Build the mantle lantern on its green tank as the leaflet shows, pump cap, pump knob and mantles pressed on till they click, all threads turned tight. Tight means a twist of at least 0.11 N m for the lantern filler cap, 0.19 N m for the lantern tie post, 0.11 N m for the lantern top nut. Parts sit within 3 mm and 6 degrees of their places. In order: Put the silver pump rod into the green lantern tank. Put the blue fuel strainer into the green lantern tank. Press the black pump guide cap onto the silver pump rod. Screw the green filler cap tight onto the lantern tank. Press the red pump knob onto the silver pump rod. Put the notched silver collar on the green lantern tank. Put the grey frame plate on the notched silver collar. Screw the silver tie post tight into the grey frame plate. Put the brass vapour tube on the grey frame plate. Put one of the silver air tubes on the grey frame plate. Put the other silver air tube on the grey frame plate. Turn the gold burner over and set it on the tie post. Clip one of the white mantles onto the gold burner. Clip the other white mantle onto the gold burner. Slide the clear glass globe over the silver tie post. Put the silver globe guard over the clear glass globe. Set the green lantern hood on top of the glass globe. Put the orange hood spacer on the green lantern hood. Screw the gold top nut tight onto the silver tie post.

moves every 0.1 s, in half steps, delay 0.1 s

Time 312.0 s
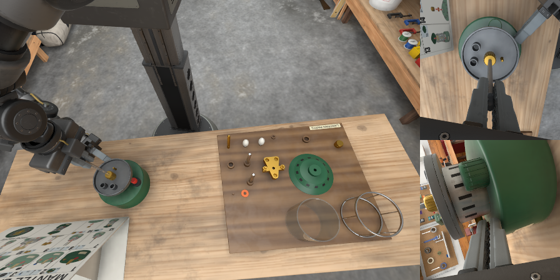C563 R404663310582530451475595516003e303612379 L412620295500600500525500597007e462517313

L498504501503620501500e500500500
L498504501503620501500e502502499
L498502501502620499500
L498502501502620499500
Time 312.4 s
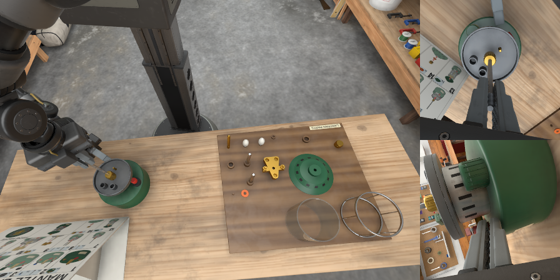C563 R404663310582530451475595516003e303612379 L412620295500600500589500546007e462516314

L498502501502612499500
L498502501502574499500
L498502501502530499500
hold
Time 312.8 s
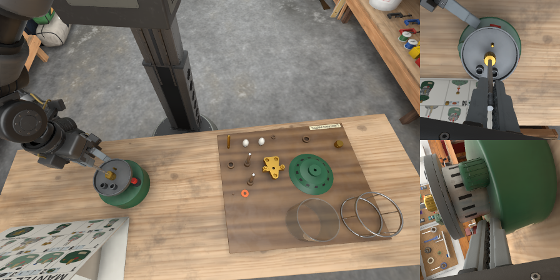C563 R404663310582530451475595516003e303612379 L412620295500600500599500485007e459513316

hold
L498504501502500499510
L498504501502500499508
hold
hold
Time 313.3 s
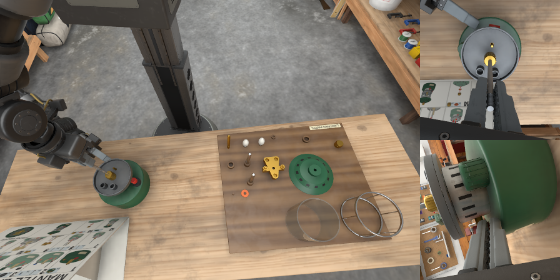C563 R404663310582530451475595516003e303612379 L412621295500600500599500483016e459513316

L501500497500490500500
L501500497500450500500
L500500500500404500500
L499502498500380500500
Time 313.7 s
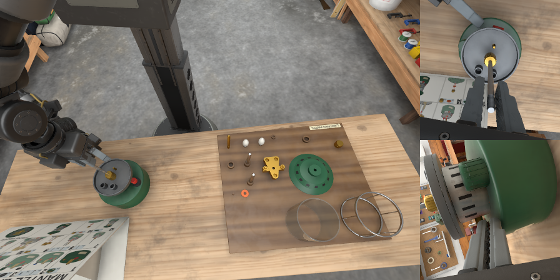C563 R404663310582530451475595516003e303612379 L412621295500600500600500506015e460514315

L499500498500374500500
L499502498502372499500e512524488
L499500498499374498500
L497500499499374498500
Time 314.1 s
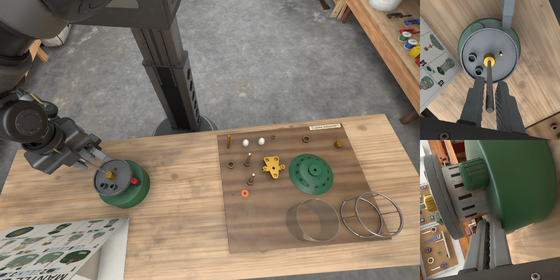C563 R404663310582530451475595516003e303612379 L412621295500600501559499581015e463519312

L497500499500374500500
L501502497500374500500
L501502497500374500500
L499502498500374500500
